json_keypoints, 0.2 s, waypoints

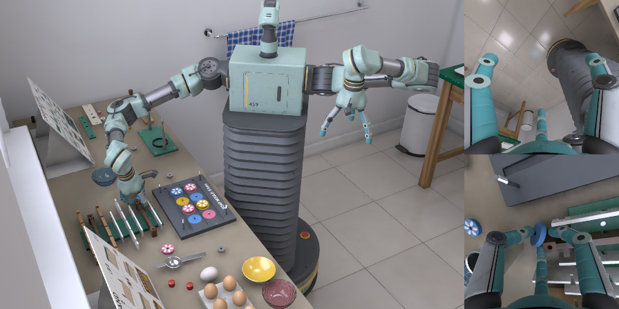R 421 -418 27, -27 11 -96, 95 -13 -28, 29, tips 0 -24 146, 18 11 147, -20 12 146. L 359 288 354, 0 0 -100, 34 -94 0, 142, tips 0 82 147, 71 -41 147, -71 -41 147. Base. Camera 1772 152 1200, -81 -14 -56, -16 99 -1
{"right": {"points": [453.1, -430.7, 141.8, 397.2, -414.6, 34.0, 444.2, -421.0, 20.0], "thumb": [0.0, -23.7, 146.3], "index": [18.3, 10.7, 146.9], "middle": [-20.2, 11.6, 146.5]}, "left": {"points": [359.0, 288.2, 474.0, 386.2, 212.2, 353.8, 331.1, 364.6, 354.2], "thumb": [0.0, 82.0, 146.6], "index": [71.1, -41.0, 146.5], "middle": [-71.1, -41.0, 146.5]}, "base": [0.0, 0.0, 0.000]}

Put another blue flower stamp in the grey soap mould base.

{"right": {"points": [451.6, -430.0, 142.0, 405.1, -416.0, 31.2, 434.1, -419.6, 22.8], "thumb": [0.0, -15.0, 146.3], "index": [9.2, 5.4, 146.5], "middle": [-12.0, 6.3, 146.6]}, "left": {"points": [359.5, 288.1, 473.9, 386.7, 211.9, 353.7, 331.6, 364.3, 354.0]}, "base": [-0.1, -0.1, 0.001]}
